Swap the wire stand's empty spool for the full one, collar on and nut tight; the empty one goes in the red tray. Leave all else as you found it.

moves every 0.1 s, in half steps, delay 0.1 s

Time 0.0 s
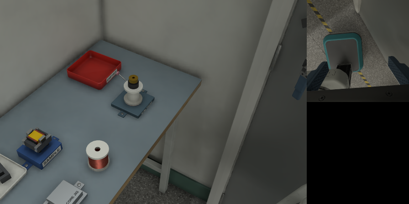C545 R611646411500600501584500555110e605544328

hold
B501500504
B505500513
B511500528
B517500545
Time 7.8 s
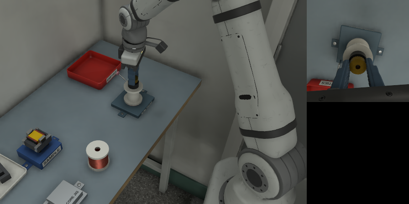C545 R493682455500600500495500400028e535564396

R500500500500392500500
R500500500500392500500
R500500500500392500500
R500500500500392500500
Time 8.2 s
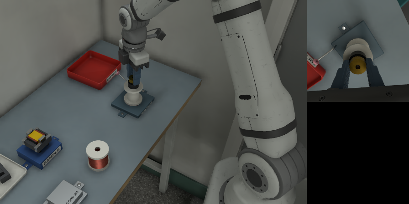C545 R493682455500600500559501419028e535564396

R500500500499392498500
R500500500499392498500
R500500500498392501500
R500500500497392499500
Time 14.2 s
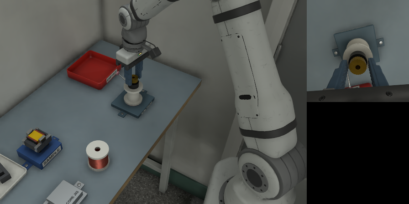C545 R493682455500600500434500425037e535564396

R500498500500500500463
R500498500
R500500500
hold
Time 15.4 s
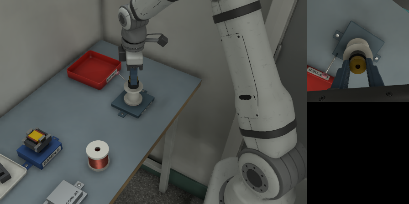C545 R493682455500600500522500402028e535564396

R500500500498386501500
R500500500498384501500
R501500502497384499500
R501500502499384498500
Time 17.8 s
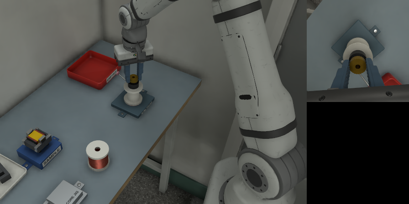C545 R493682455500600500408500462028e535564396

hold
R500500500500500500510
R500500500500500500509
hold
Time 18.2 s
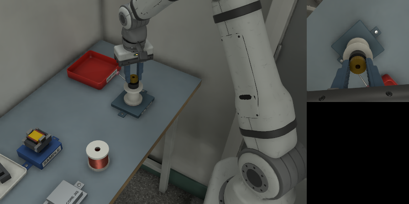C545 R493682455500600500408500460037e535564396

hold
R502500499500526500500
R502500499500570500500
R500500500500602500500
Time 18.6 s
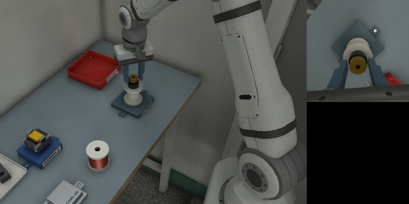C545 R493682455500600500404500472037e535564396

R500500500500612500500
R500500500500614500500
R500498500502616499500
R500498500502616499500
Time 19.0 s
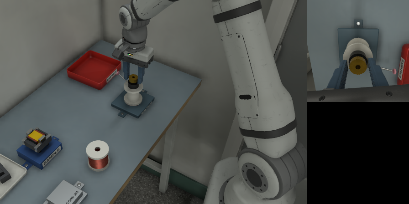C545 R493682455499600500414500551037e535563396

R500500500500616500500
R500500500500614500500
R500500500500614500500
R500500500500616500500
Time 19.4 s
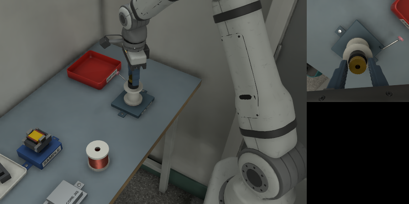C545 R493682455500600500490500599037e535563396

R500500500500616500500
R500500500500616500500
R500500500500614500500
R500500500500614500500
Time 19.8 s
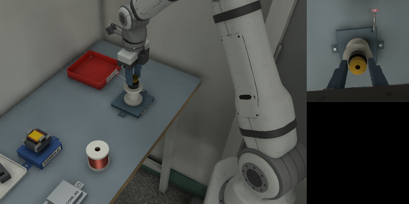C545 R493682455500600500567500574037e535564396

R500500500500616500500
R500498500500616500500
R500498500500616500500
R500500500500614500500
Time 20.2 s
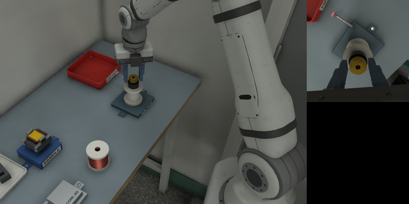C545 R493682455500600500600500499037e535564396

R502500499500614500500
R502500499500616500500
R500500500502616499500
R500500500502614499500
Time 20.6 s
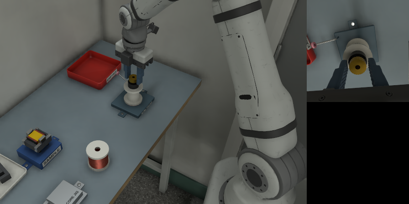C545 R493682455500600500574500433037e535563396

R500500500500614500500
R500498500500616500500
R500498500500616500500
R499500498500616500500
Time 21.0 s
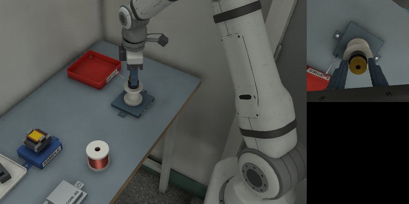C545 R493682455500600500500500400037e535564396

R500500500500616500500
R500500500502590499500
R500500500502544499500
R500500500500512500500
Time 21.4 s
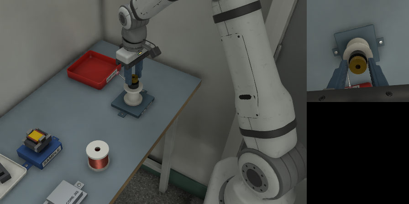C545 R493682455500600500435500424037e535564396

hold
R500500500500500500463
hold
hold
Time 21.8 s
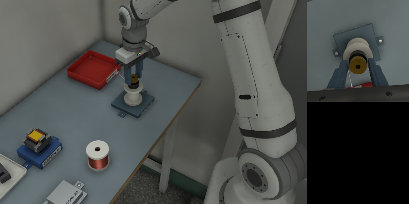C545 R493682455500600500433500425037e535564396

hold
hold
hold
R502498499500474500500
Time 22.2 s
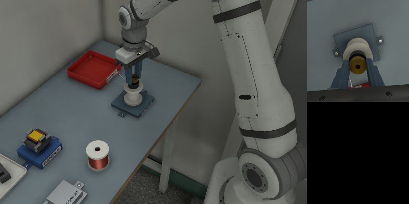C545 R493682455500600500433500425029e535564396

R502498499500430500500
R502498499500398500500
R502498499500386500500
R502498499498384501500
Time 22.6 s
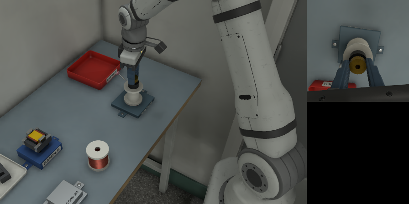C545 R493682455500600500480500402029e535563396

R500498500498384501500
R500498500498386501500
R500498500499386498500
R501498502499384498500
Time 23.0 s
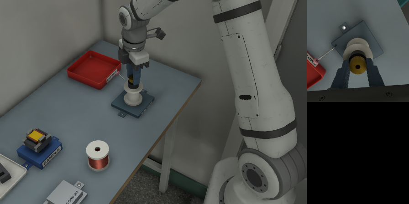C545 R493682455500600500559501419029e535563396

R501498502498384501500
R501498502498384501500
R501498502500386500500
R501498502500386500500
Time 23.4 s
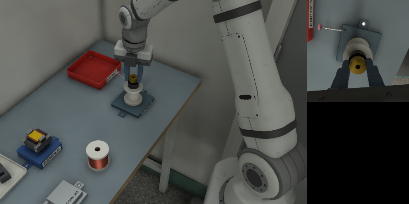C545 R493682454499600500600501490029e535563396

R501498502500384500500
R500498500500384500500
R500498500500384500500
R500498500500384500500
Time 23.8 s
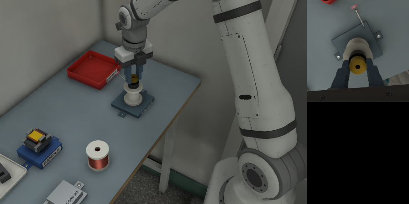C545 R493682455500600500567500575029e535563396

R500498500500384500500
R500498500500386500500
R500498500500386500500
R500498500500384500500
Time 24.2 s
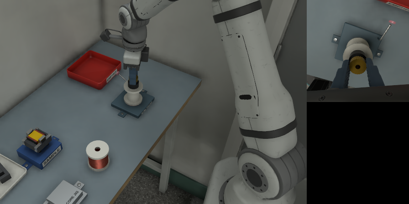C545 R493682455500600500500500600029e535563396

R500498500498384501500
R500498500498384501500
R500498500500384500500
R500498500500386500500
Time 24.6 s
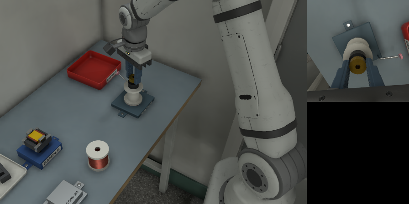C545 R493682455500600500419500558029e535563396

R500498500500386500500
R500498500500384500500
R500498500499384498500
R500498500499410498500
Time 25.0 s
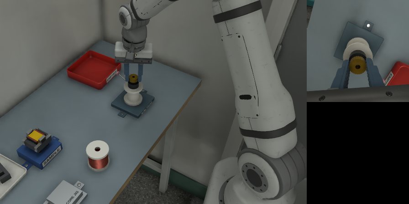C545 R493682455500600500401500490029e535563396

R500498500500454500500
hold
hold
hold
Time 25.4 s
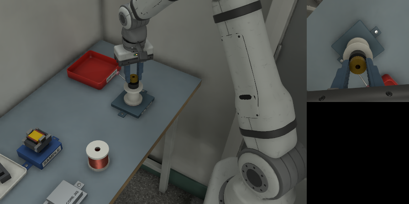C545 R493682455500600500408500460029e535563396

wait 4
R500498500500500500510
R500498500500500500508
hold
R502498499
R502500499500524500500
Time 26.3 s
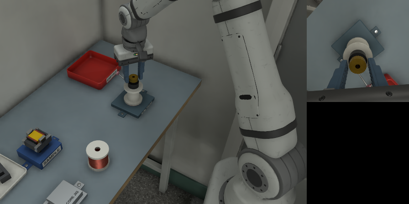C545 R493681455500600500408500460037e535563396

R500500500500568500500
R500500500500602500500
R500500500500614500500
R502500499500616500500
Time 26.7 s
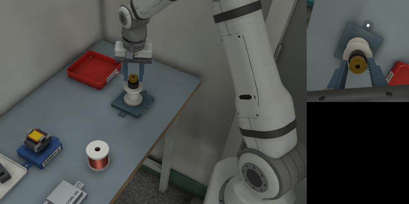C545 R493681455500600500402500522037e535563396

R500498500500616500500
R500498500500616500500
R500500500500614500500
R500500500500614500500
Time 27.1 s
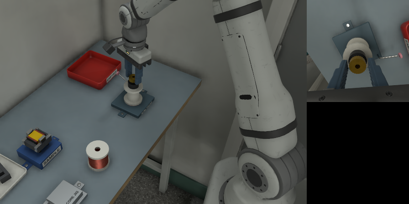C545 R493681455500600500442500582037e535563396

R500500500499616498500
R500500500499616498500
R500500500502614499500
R500500500502614499500
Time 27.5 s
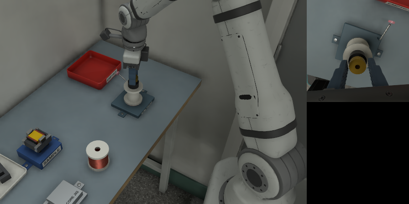C545 R493681455500600500522500598037e535563396

R502498499500616500500
R500500500500616500500
R500500500500616500500
R499500498500614500500
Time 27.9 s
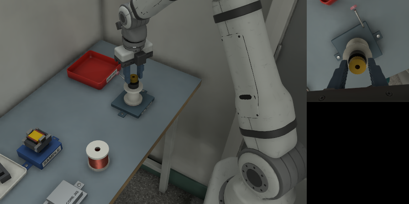C545 R493681455500600500587500549037e535563396

R500500500500614500500
R500498500502616499500
R500498500502616499500
R500500500500614500500
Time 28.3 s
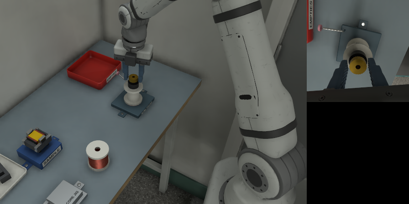C545 R493681455500600500591500459037e535563396

R502500499500614500500
R500500500500616500500
R500500500502616499500
R500500500502616499500
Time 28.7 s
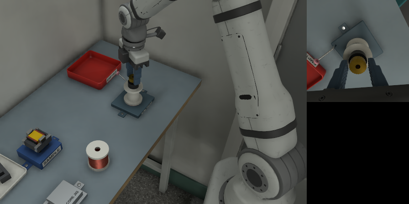C545 R493681455500600500531500405037e535563396

R500500500502614499500
R500498500501614502500
R500500500501614502500
R502500499500590500500
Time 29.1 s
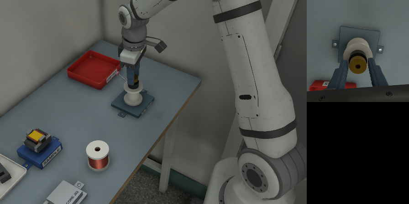C545 R493681455500600500460500409037e535563396

R500500500499546498500
R500498500500514500500
hold
R500500500500500500463
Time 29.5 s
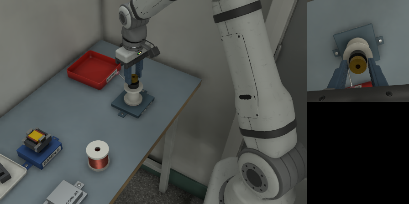C545 R493681455500600500433500426037e535563396

R500500500
hold
hold
R500500500500474500500
